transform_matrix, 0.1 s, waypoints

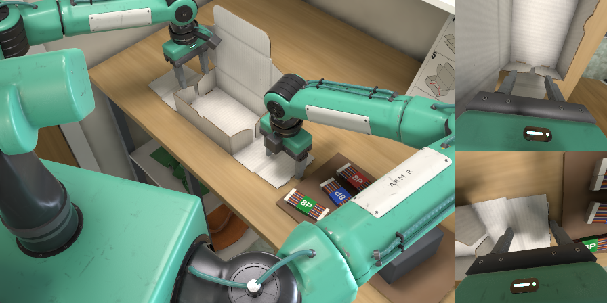R 532 -157 15, 3 4 -100, -48 -87 -5, 81. L 692 119 77, 1 -1 -100, -87 49 -2, 61. Base. Camera -168 -353 909, 59 28 -76, 33 -94 -9
right matrix: 0.874 -0.485 0.026 0.532 -0.486 -0.873 0.043 -0.157 0.002 -0.050 -0.999 0.015; gripper: 0.081
left matrix: -0.492 -0.870 0.013 0.692 -0.870 0.492 -0.015 0.119 0.006 -0.018 -1.000 0.077; gripper: 0.061
base: 0.000 0.000 0.000

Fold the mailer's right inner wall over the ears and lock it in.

right matrix: 0.877 -0.479 0.035 0.537 -0.480 -0.876 0.048 -0.152 0.008 -0.059 -0.998 0.013; gripper: 0.080
left matrix: -0.494 -0.869 0.011 0.692 -0.869 0.494 -0.010 0.118 0.003 -0.015 -1.000 0.069; gripper: 0.062
